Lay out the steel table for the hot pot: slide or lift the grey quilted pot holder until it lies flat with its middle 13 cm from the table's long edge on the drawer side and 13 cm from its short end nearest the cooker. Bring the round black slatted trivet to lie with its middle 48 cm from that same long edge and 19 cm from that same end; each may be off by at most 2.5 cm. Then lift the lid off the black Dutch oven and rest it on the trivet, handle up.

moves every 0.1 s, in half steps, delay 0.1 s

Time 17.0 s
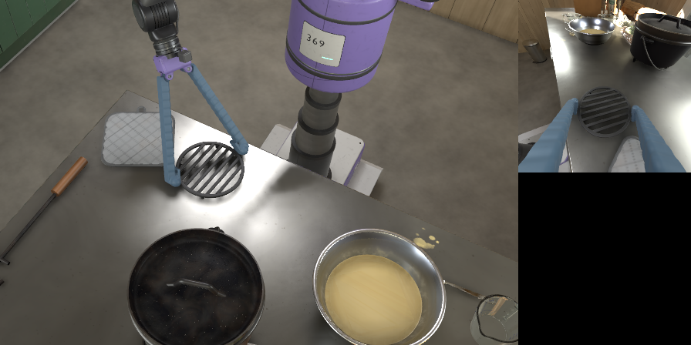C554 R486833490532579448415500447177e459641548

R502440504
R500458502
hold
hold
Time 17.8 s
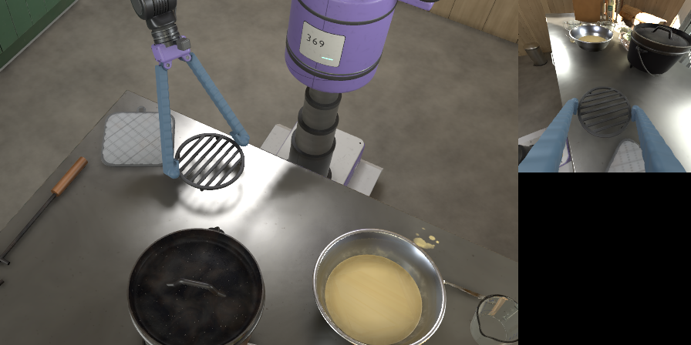C554 R484823489532579447415500448177e464632550

R425498441498516502500
R417496439498520502500
R415496439498520502500
R415498437498520502500
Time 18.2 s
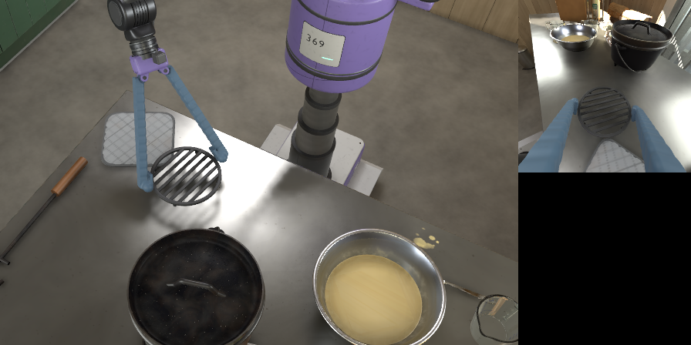C554 R468824477528579446410501456177e464635546

R415498435498520504500
R415496435496522504500
R415496439496522502500
R415498439498520502500
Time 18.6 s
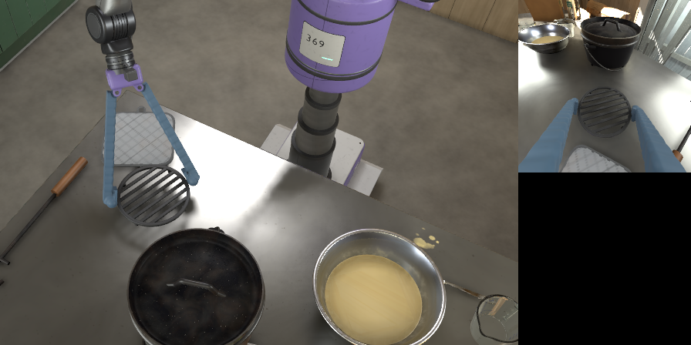C554 R449825462520579442405501469177e463640541

R413496437498520502500
R415496435498520504500
R415496437498520504500
R415496439498520504500
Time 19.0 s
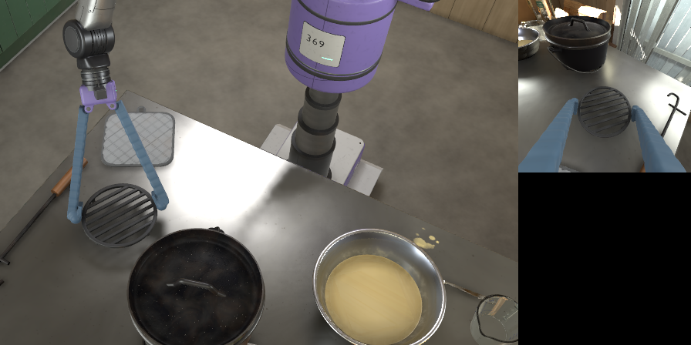C554 R430826448512579440402502482177e462646536

R419496439496520504500
R433500451496514504500
R452508467498508502500
R474518482
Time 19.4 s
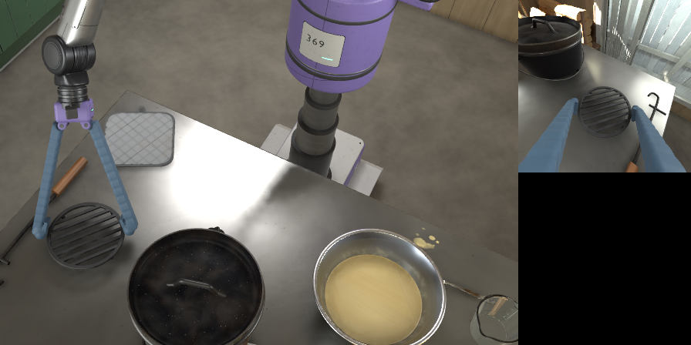C554 R413827435504579439400501494177e461653530

R492524494
R500518502
R502510506
R502502504
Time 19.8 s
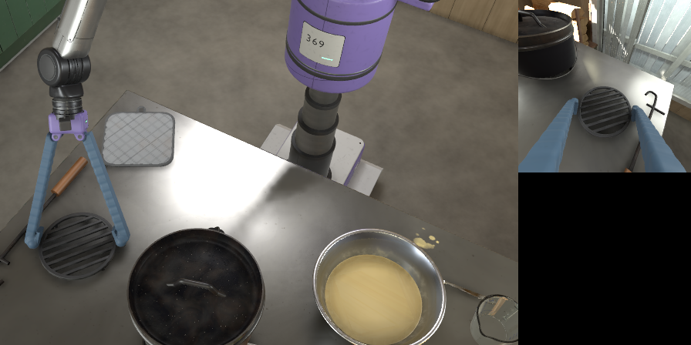C554 R410833432503579438400500496177e459660529

R504504500500498500513
R502504500
hold
hold
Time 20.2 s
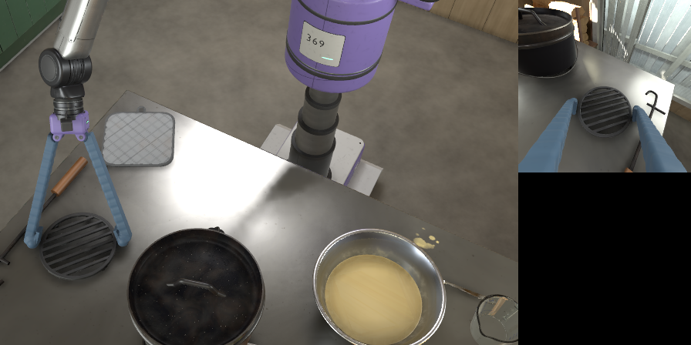C554 R410833433502579439400500496190e459660528

hold
R502500500
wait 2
R502482514500500500493
R504462526500500500490
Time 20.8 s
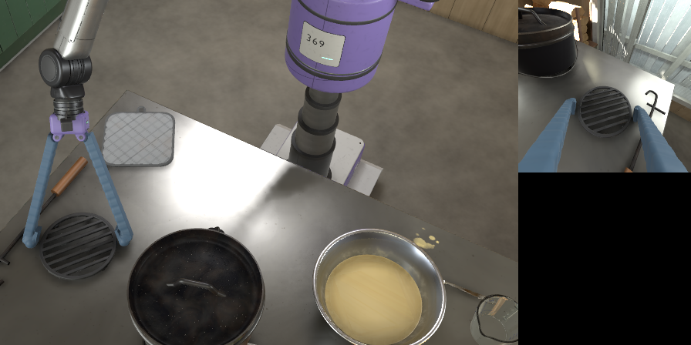C554 R410833433503579439400500496190e459660528

R518442524500498500489
R536434514500494504480
R556434501502486510500
R568430491504478516489
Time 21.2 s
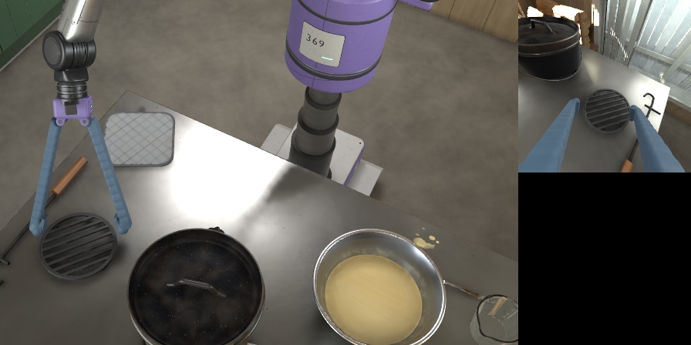C554 R414823437502579438400498494160e463649532

R572430487506474520500
R572432487506472522488
R572432487504470522500
R572432487504472520488
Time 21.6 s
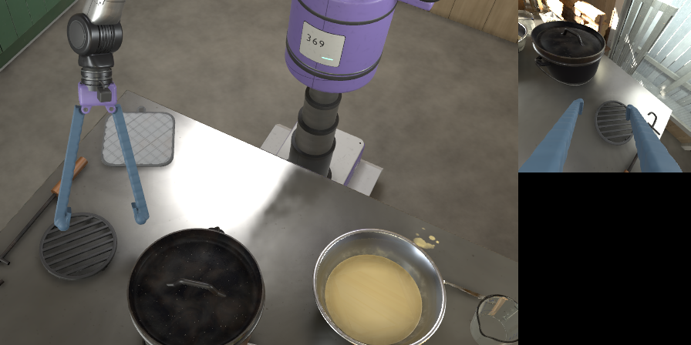C554 R429808434500581441404482477137e476631529

R572432487504472520500
R572432487504470522489
R570434487504470520500
R568436485504472520488
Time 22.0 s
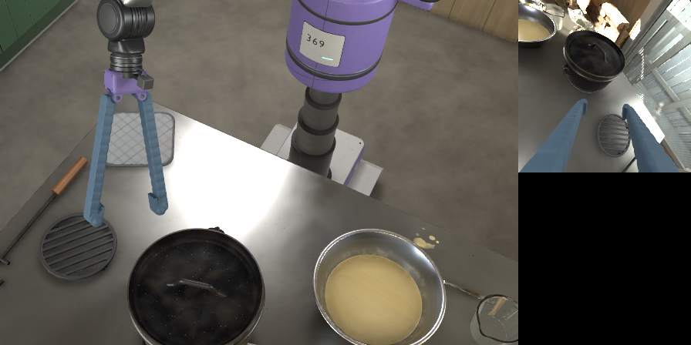C554 R444794431497582443416467457113e492616529

R566440481504472520500
R566444477504472520489
R562450471504472522500
R560454463504472522488
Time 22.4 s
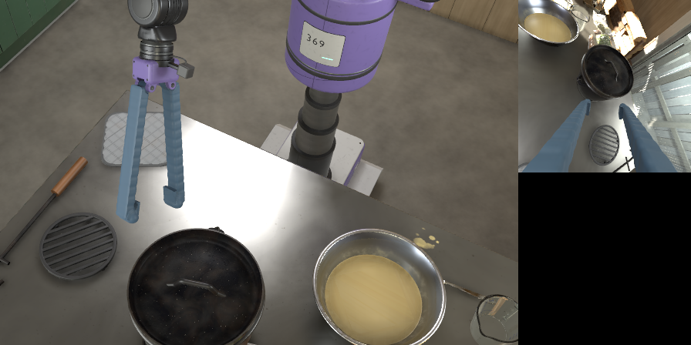C554 R459781426495583444434455440090e507604530

R557460455504472522500
R553466449504472522488
R549472443504472520500
R547476437502474520489
